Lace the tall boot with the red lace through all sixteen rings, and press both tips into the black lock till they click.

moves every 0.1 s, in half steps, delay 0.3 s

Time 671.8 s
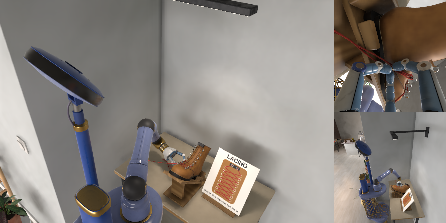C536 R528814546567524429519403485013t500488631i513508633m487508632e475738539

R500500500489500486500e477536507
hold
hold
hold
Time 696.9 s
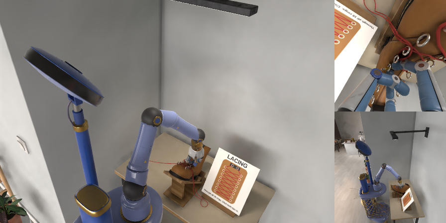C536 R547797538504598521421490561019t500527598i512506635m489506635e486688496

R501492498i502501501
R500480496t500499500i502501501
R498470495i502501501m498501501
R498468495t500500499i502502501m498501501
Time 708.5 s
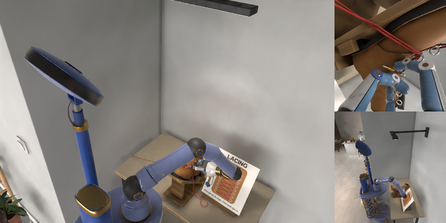C536 R549804534426539555470408525025t500527600i515508632m485508633e537724487

Rt500500499
hold
Rt500501500
R497502503
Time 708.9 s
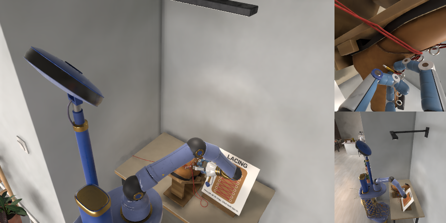C536 R549804534426539555470408525024t500526598i515508632m485508633e537724487

Rt500500502
Rt500500502
hold
Rt500500498
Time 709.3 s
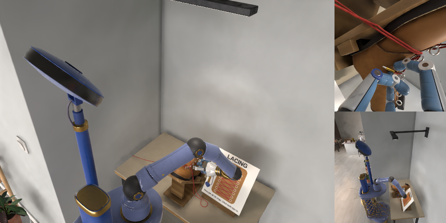C536 R549804534426539555470408525025t500527598i515508632m485508633e537724487

Rt500499498
hold
Rt500500499
hold
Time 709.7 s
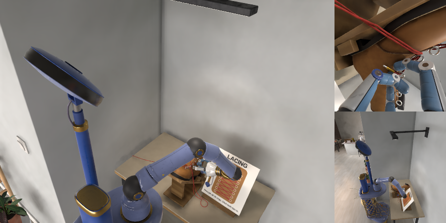C536 R549804534426539555470408525024t500527598i515508632m485508633e537724487

Rt500501500i496498501m504498501
Rt500500501
Rt500500502
Rt500500502i496498501m504498500
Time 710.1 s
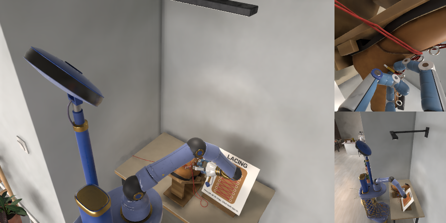C536 R549804534426539555470408525024t500527597i515508632m485508633e537724488

Ri496498501m504498500
Rt500500498m503498500
Rt500499498i496498500m503497500
Ri497498501m504497500
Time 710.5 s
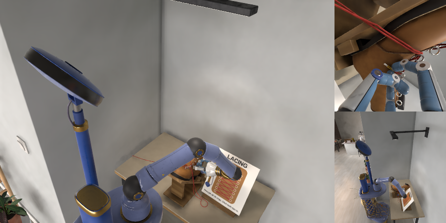C536 R549804534426539555470408525016t500527600i509505632m490506633e537724487

Ri496498500
Ri498499500
Rt500501500m503499499
Rt500501501
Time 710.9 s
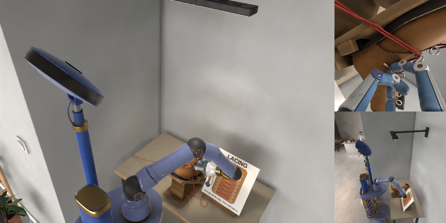C536 R549804534426539555470408524014t500526598i508504633m491504634e537724487

Ri498499499
Rt500501502
R497502503
R500498500t500499499
R503496499t500499499i498499500m502500500
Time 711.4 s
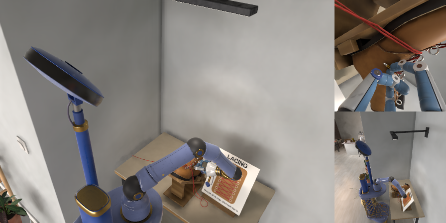C536 R549803534426539555470408524014t500527599i508504633m492504634e537724487

R503494497t500499499
R507490494t500500499m502500500
R507490494
R503494497m503499500
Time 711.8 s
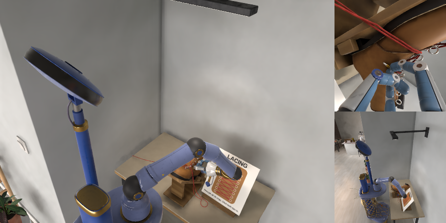C536 R549803534426539555470408525014t500527598i508504634m492504634e537724487

Rt500500501
Ri498499499
Rt500501502
Ri496499500m504499500
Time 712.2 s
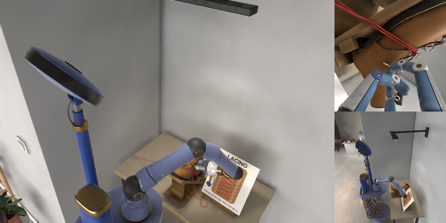C536 R550802533426539555470408525013t500527598i508504635m493503635e537723487

Rt500500499i494498497m506497496
Rt500499499
Rm506498495
Rt500499499i494500497
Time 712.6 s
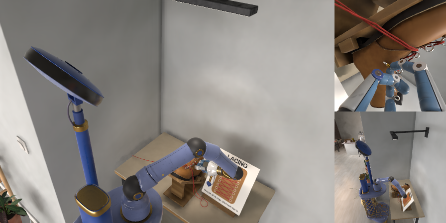C536 R550802533426539555470408525013t500528599i508503636m493503636e537723487

Rt500500499
hold
hold
hold
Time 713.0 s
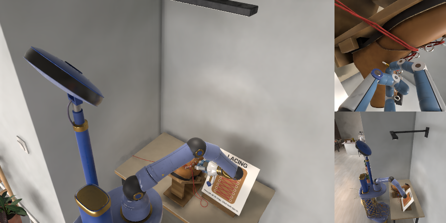C536 R550802533426539555470408525012t500527597i508502635m494501635e537723487

hold
R502490495495500491500
R507482490489502482500
R507470484481504469500
R512462479474506460500
R513456475471506456500
